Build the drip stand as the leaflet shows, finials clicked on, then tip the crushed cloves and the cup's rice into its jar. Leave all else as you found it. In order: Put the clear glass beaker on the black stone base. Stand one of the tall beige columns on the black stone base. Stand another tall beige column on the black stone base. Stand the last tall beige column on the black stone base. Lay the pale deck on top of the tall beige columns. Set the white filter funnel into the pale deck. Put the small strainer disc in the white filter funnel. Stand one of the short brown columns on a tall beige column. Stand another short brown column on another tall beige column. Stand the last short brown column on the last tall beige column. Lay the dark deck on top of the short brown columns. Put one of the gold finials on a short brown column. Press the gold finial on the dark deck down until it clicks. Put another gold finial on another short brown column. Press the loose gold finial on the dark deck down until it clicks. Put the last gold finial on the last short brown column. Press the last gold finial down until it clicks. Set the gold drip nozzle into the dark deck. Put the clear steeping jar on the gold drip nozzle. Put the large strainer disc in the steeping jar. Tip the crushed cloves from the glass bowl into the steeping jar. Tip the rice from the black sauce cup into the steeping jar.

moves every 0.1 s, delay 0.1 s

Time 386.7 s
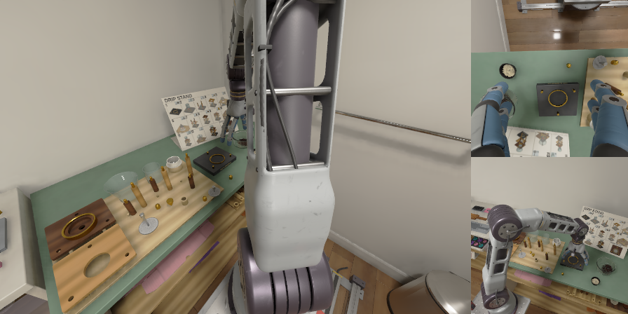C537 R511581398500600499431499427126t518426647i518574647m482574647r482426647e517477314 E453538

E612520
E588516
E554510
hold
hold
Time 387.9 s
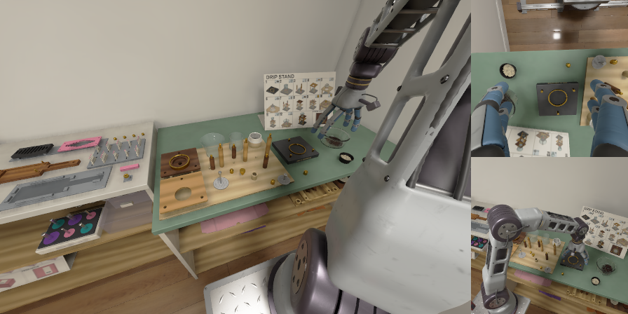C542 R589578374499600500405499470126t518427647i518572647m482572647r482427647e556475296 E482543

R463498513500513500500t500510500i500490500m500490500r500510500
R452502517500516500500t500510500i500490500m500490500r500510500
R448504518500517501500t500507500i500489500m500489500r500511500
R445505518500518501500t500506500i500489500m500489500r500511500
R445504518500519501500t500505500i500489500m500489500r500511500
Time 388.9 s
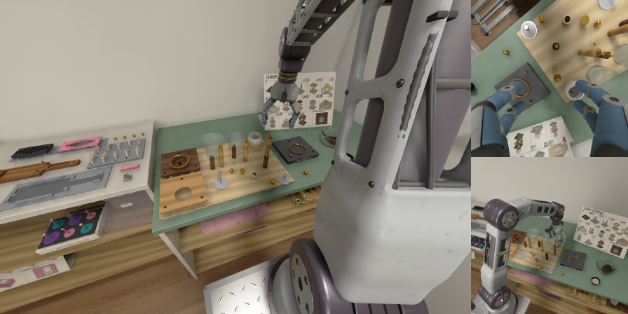C542 R539579391499600500404499527084t518449647i518549647m482549647r482451647e541477304 E482543

R446504518500518501500t500502500i500501500m500501500r500499500
R446504518500518501500t500501499r500493500
R448504518501518501500t500502499r500497500
R454504516501516501500
R461504513500513501500r500499500
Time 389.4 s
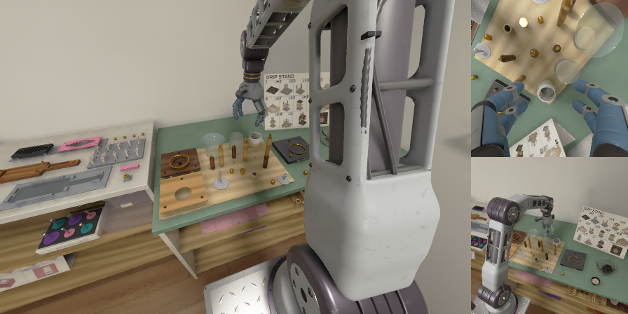C542 R511582400499600500418499557078t518453646i518547647m482547647r482454646e530482313 E482543

R472508509500509501500
R483511506500506501500
R492511503
R497510501
R500506500501500500500
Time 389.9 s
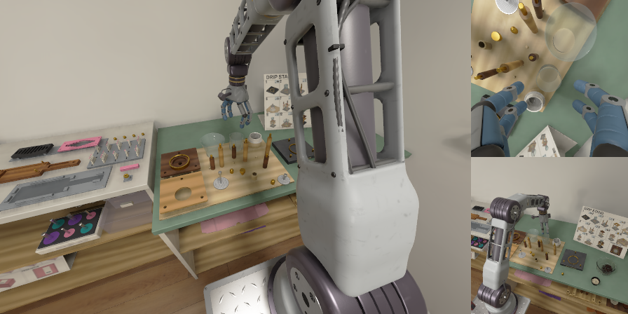C542 R500586403498600500426499567079t518452646i518547647m482547647r482453647e524486319 E482543

hold
R501501500
hold
hold
hold
R500505499
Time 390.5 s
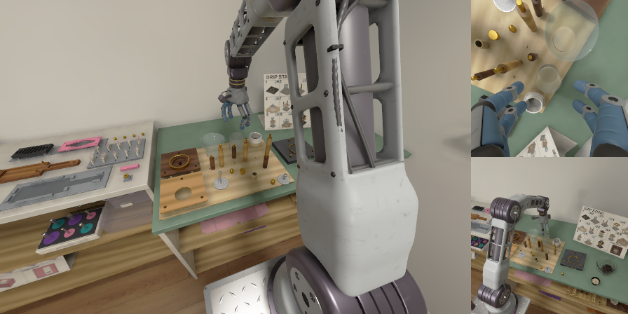C542 R500588403498600501426498567079t518452646i518547647m482547647r482453647e524487320 E482543

R500511499
R500520500499500499500
R500528500
R500533500
R500532499500500499500
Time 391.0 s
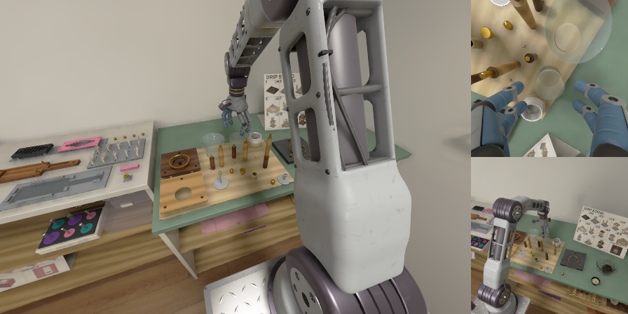C542 R500597403499600500426499567079t518452646i518547647m482547647r482453647e523489323 E482543

R500528500
R500522500
R500513500
R500506500
R500502500
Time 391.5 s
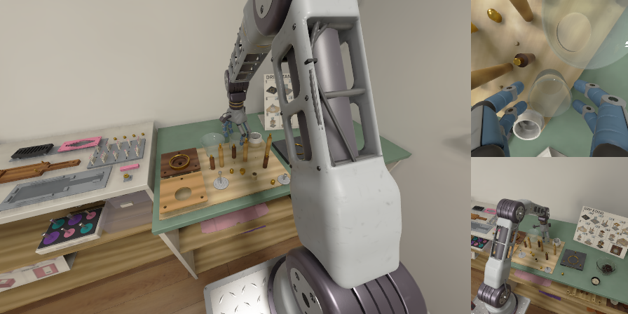C542 R500609403500600500426500567079t518452646i518547647m482547647r482453647e521493328 E482543

hold
R500500500
hold
Rt500502500i500499499m500499499r500502500
Rt500506501i500495500m500495500r500505500
R500501500t500509500i500492500m500492500r500509500
Rt500511500i500490500m500490500r500511500
Rt500511500i500488500m500488500r500512500
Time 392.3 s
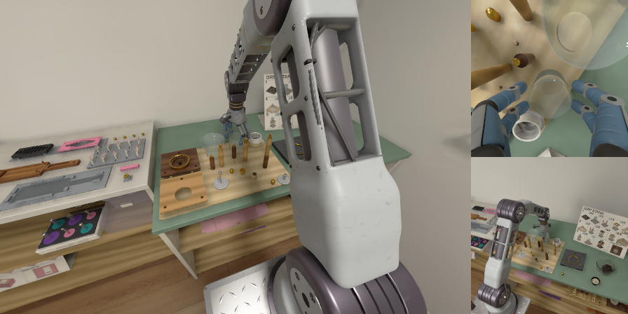C542 R500609403500600500426500567067t518459647i518542647m482542647r482459647e521493328 E482543

Rt500511500i500488500m500488500r500511500
Rt500503499i500494499m500494499r500506499
Rt500508498i500485497m500485497r500515497
Rt500515496i500476494m500475494r500524494
R500499500t500517496i500476493m500475493r500525493
R500494500t500516496i500477494m500476494
R500486500r500525493
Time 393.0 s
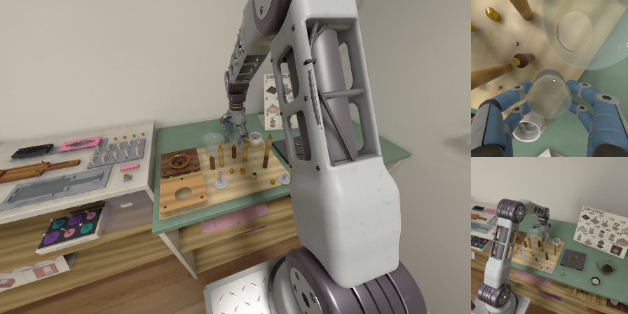C542 R500609403500600500426500567052t519466646i518534646m482534646r482465646e521493328 E482543

R500474500m500477494
R500463500
R502452500
R505448500500502500500
R513448499500506500500
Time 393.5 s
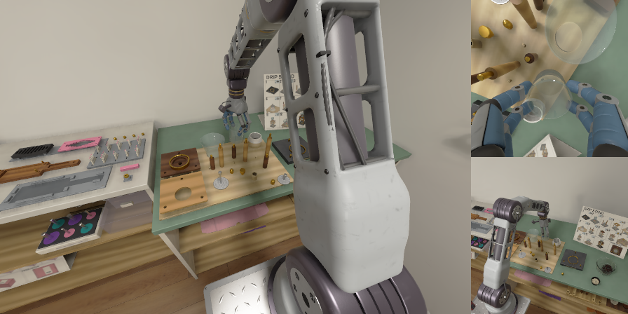C542 R500594403500600500426500567052t519466646i518534646m482534646r482465646e523488322 E482543

R522453499500509500500
R533464498499513500500
R541477497499517500500
R545490497500518500500
R546497497500518500500
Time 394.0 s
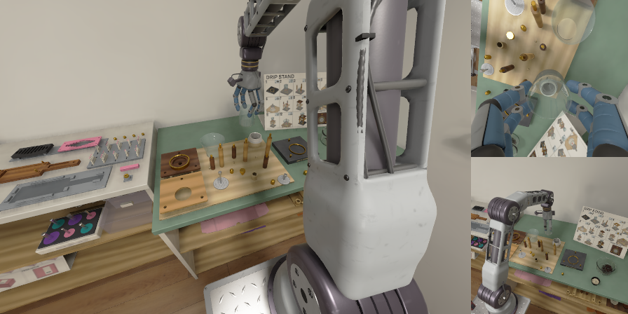C542 R514573402499600499440500580052t519466646i518534646m482534646r482465646e530482314 E482543

R546503497500519500500
R546505497500519499500
R546506497500519499500
R546506497500518500500
R546506496500518500500
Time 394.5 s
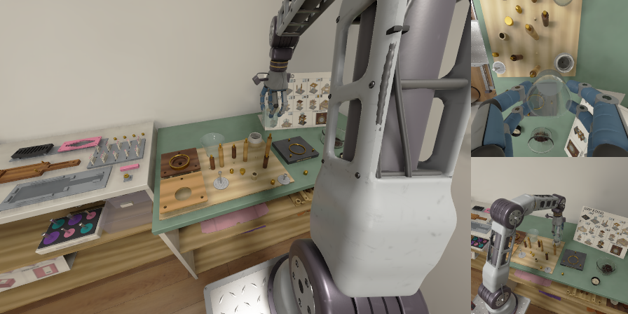C542 R538574401499600500471500596052t519466646i518534646m482534646r482465646e540480312 E482543

R545506496500519499500
R545508497500519499500
R545512497500518500500
R542521497500516500500
R535530497500514499500
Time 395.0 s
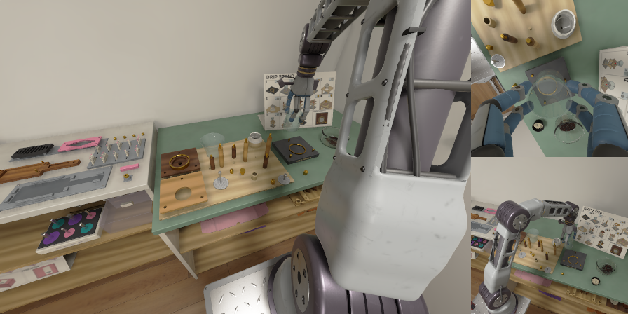C542 R562578399499600500504500600052t519466646i518534646m482534646r482465646e549481313 E482543

R523534499500510499500
R512532500500505500500
R505527500500502500500
R502521499
R500514500
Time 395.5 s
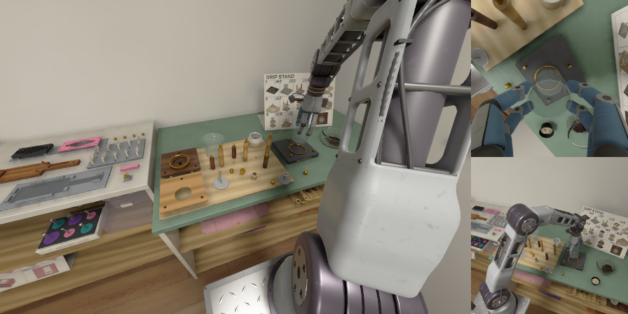C542 R573594399499600499520501598052t519466646i518534646m482534646r482465646e554486319 E482543

R499509500
R499505500
R500502500
hold
R500500500
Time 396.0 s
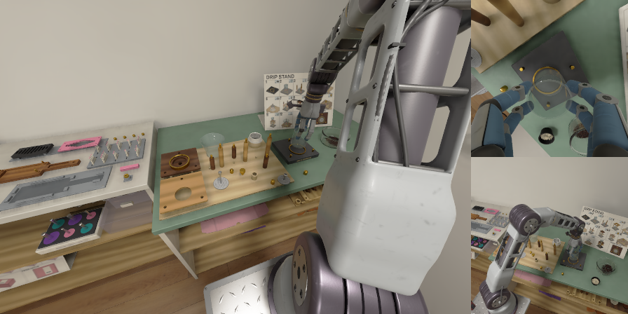C542 R574599399500600499520501598052t519466646i518534646m482534646r482465646e555487321 E482543

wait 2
R501504497
R502509495
R502512495
R500513498501500500500
R500512499
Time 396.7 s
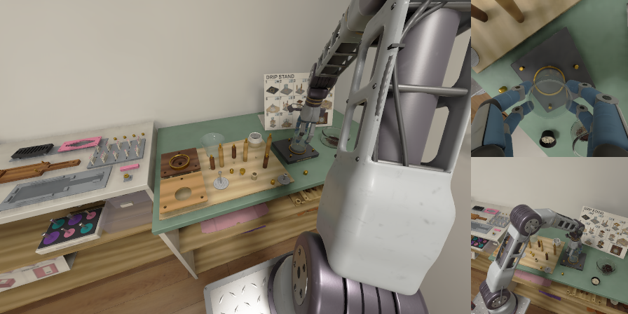C542 R574603397500600500520500598052t519466646i518534646m482534646r482465646e555487321 E482543

R500509500
R500505500
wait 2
Rt500508499i500488498m500488498r500513498
R500500500t500499500i500499500m500499500r500501500
Ri500501500m500501500r500499500
Rt500499500
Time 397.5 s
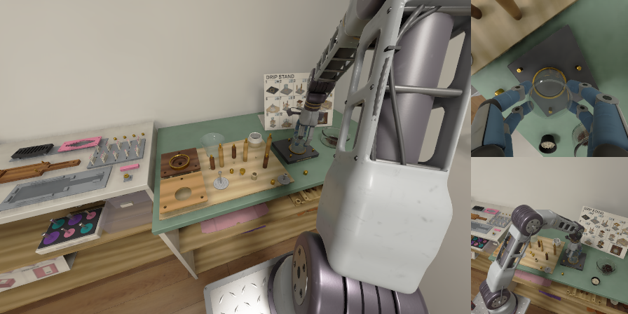C542 R574606397500600500520500598054t519465646i518535647m482536647r482464646e556488322 E482543

R500500500m500501500r500499500
Rt500499500i500501500
Rt500495500i500504500m500504500r500495500
R500497500t500490500i500509500m500508500r500492500
R500491500i500510500m500510500r500491500
R500485500i500506500m500506500r500494500
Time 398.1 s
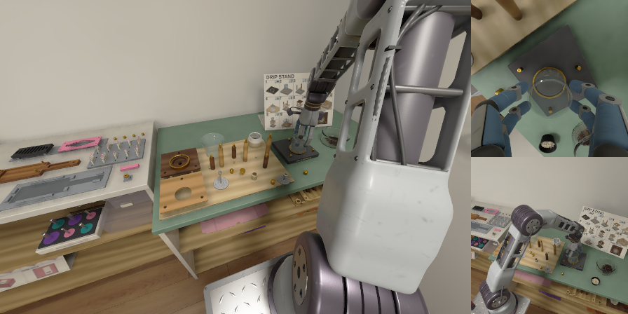C542 R574606397500600500520500598068t519458646i518542647m482542647r482459646e556488322 E482543

R500483500
R500486500
R500493500
hold
R500500500
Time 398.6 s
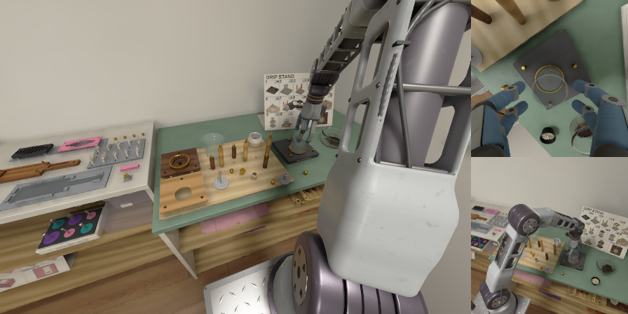C542 R574599397500600500520500598075t519455646i518546647m482546647r482454646e555486319 E482543

hold
R500497500t499503500i500497500m500497500r500503500
R499491500t499507500i500494500m500494500r500507500
R493484498500501500500t500510500i500490500m500490500r500510500
R481478494499502499500t500511500i500489500m500489500r500511500
R467478489499504497500t500511500i500488500m500488500r500512500
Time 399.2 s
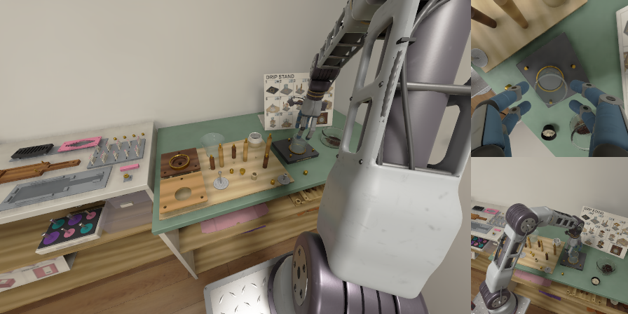C542 R572595396500600500521500598061t518462646i518539647m482539647r482461646e554485317 E482543

R455483485498505496500t500510500i500489500m500488500r500511500
R448488484498506496500t500504500i500494499m500494499r500506499
R445491484498506496500t500500501i500499500m500499500r500501500
R444491483498507496500t500501500i500498500m500499500r500502500
R445492483498507496500t500505499i500494499m500493499r500506499
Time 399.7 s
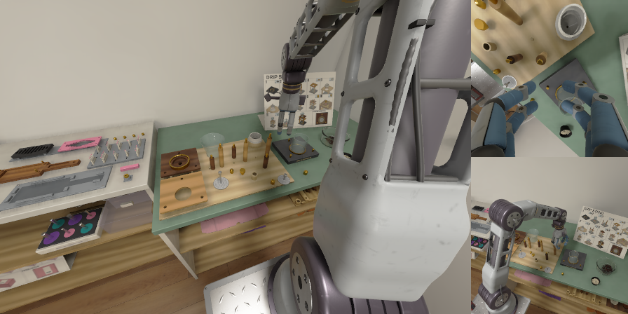C542 R547587388507600497530501595041t518471647i518529646m482528646r482472646e542479308 E482543

R445492483498506497500t500501500i500499500m500499500r500500501
R445491483498506497500t500501500i500499500m500498500r500501500
R445491483498506496500m500501501
R445492483498507496500
R446492483498507496500
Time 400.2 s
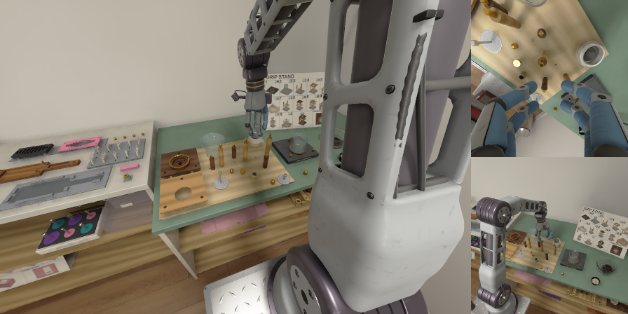C542 R518582379515599492541501591036t518474646i518526646m482526647r482474646e531476303 E482543

R446492483498506497500
R448492484498506497500
R454494486498505497500
R464499489499504497500
R478507493499503499500
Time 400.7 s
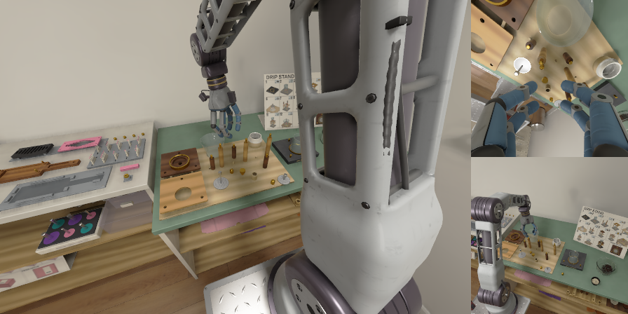C542 R494579371520597488550500586036t518474646i518526646m482526647r482474646e520478302 E482543

R489513497
R496513499
R499509500500500500500
R501506500
hold
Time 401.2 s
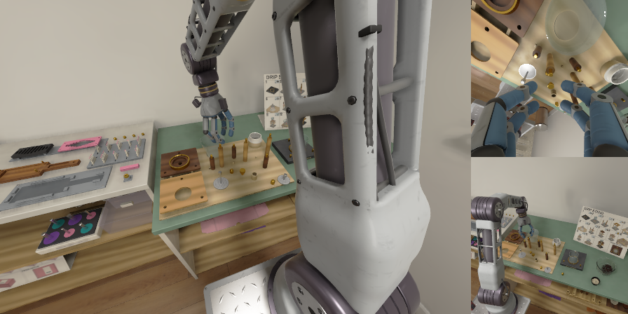C542 R488584369521597487553500585036t518474646i518526646m482526647r482474646e516480304 E482543

hold
hold
R500506501
R500513502
R501523502
R501529501
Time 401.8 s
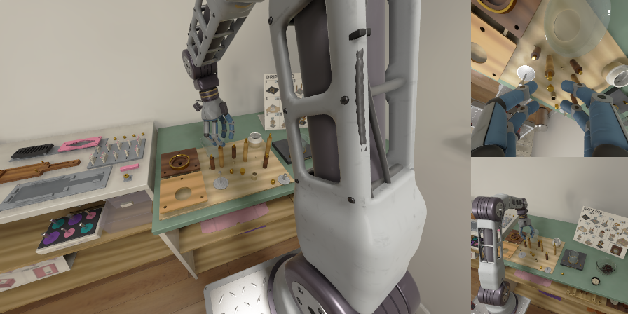C542 R488588369521597487553500585036t518474646i518526646m482526647r482474646e515480305 E482543

R500529501
R500524500
R500515500500500500500
R500508500
hold
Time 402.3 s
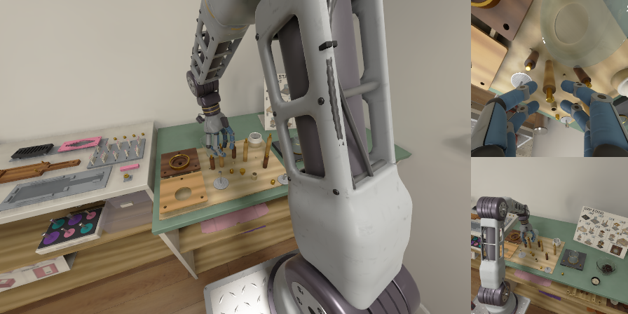C542 R488600369521597486553500585036t518474646i518526646m482526647r482474646e512484311 E482543

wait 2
R500501500t500503500i500497500m500496499r500503500
Rt500507500i500494500m500492499r500506500
Rt500510500i500491500m500489500r500510500
Rt500511500i500489500m500489500r500511500
Ri500489500m500494500r500510500
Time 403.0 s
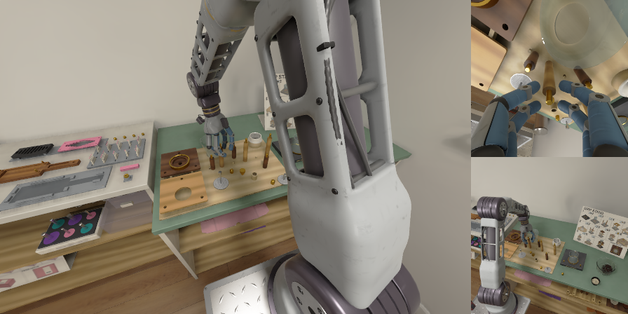C542 R488600370521597487553500585026t518480646i518522646m482520646r482479646e512484311 E482543

Rt500506498i500492497m500492497r500508497
Rt500513494i500481492m500483492r500517492
Rt500521489i500471484m500473485r500525485
Rt500521489i500470484m500477486r500522487
R500494500t500522489i500469484m500479488r500521489
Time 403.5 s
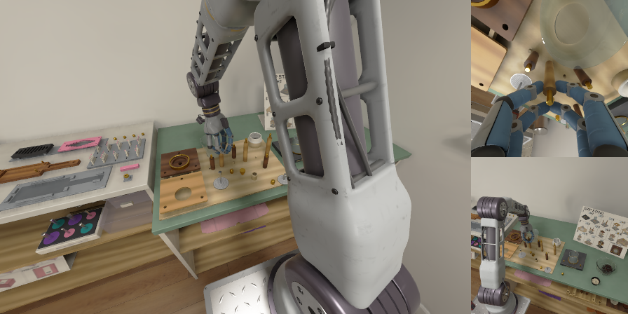C542 R488600370521597487553500585014t518485646i518516646m482506643r482494643e512484311 E482543

R500486500r500520489
R500474500
R501465500
R505454502500501500500
R511449505500502499500
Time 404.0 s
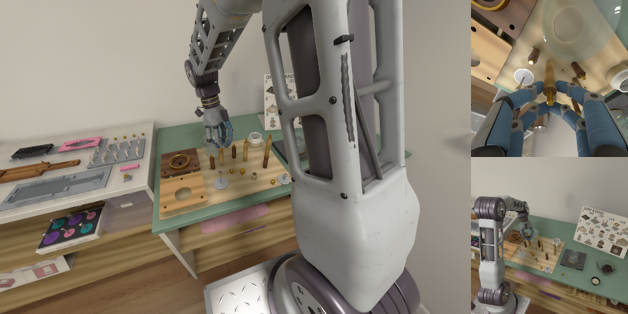C542 R488590369521597487553500585013t518486646i518516646m482505642r482495642e515481307 E482543

R520451510500504499500
R530458515499506500500
R540469519499507500500
R546478522500508500500
R549488524500509500500
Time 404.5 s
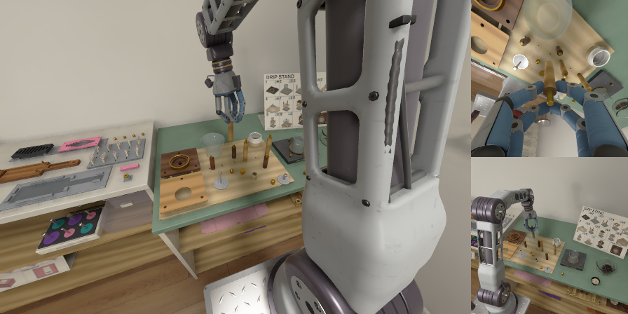C542 R501567375520597484559501580013t518486646i518516646m482505642r482495642e523477302 E482543

R551494525500509500500
R551497526500509499500
R551496525500509499500
R551497525500509500500
R551496525501509500500
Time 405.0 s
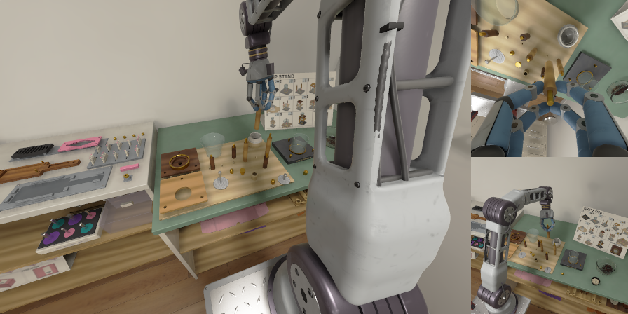C542 R527563389517597481572501569013t518486646i518516646m482505642r482495642e532480310 E482543

R551497525501510499500
R551497525500509499500
R551500525500509500500
R550505524500509500500
R545518522500508500500
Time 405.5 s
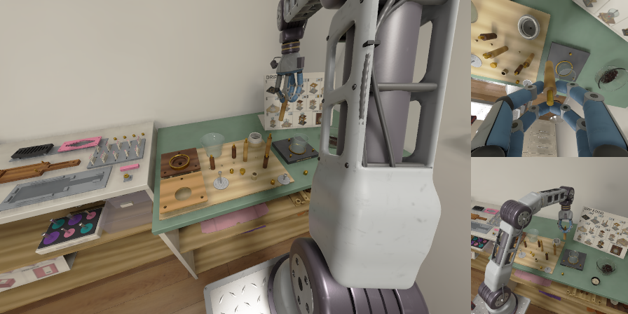C542 R551562401514597479582501558013t518486646i518516646m482505642r482495642e542487322 E482543

R536531518500506499500
R523538512500504499500
R512537506501502500500
R505532502501501500500
R501524500
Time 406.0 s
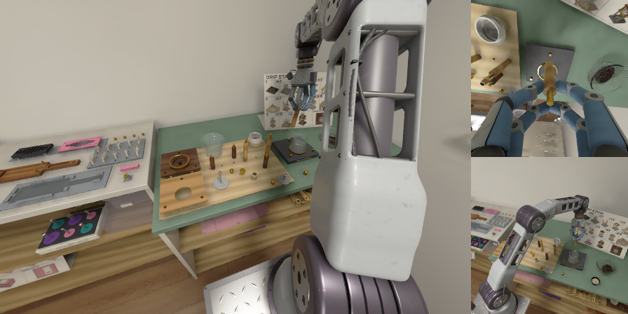C542 R570577410511597477588501547013t518486646i518516646m482505642r482495642e550496333 E482543

R499517500
R500511500
R500506500
R500503500
hold
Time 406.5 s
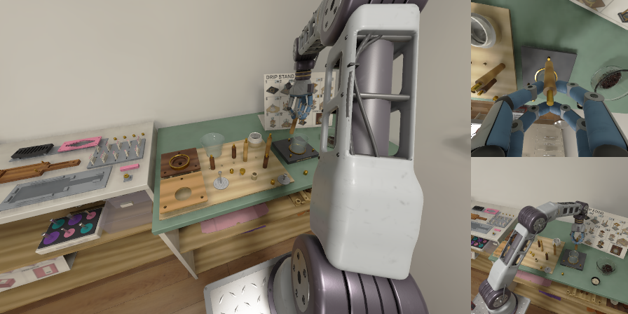C542 R570585410511597478588501547013t518486646i518516646m482505642r482495642e551498334 E482543

hold
hold
R499504500
R499509501500500499500
R498515501
R498517501
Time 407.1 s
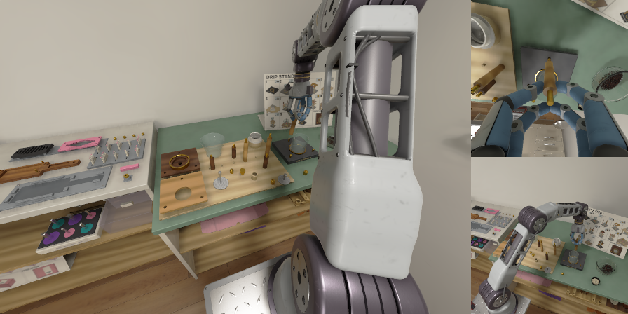C542 R570587410511597478588501547013t518486646i518516646m482505642r482495642e550498335 E482543

R499515500
R500511500
R500510500
R500510500
R500509500
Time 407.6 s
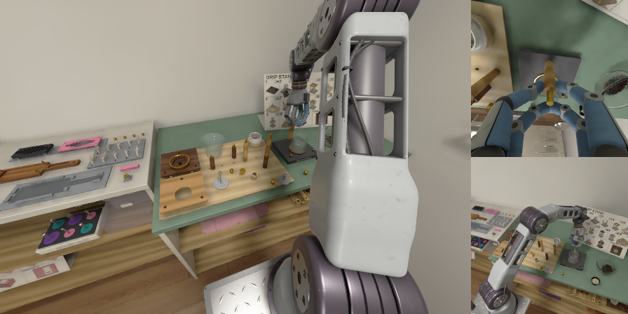C542 R570594411512597478588500547013t518486646i518516646m482505642r482495642e550500337 E482543

R500507500
R500504500i500468483
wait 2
R500500500t500511496i500483493m500489495r500511495
R500499500t500501500i500499500m500499500r500501500
Rt500499500i500501500m500501500r500499500
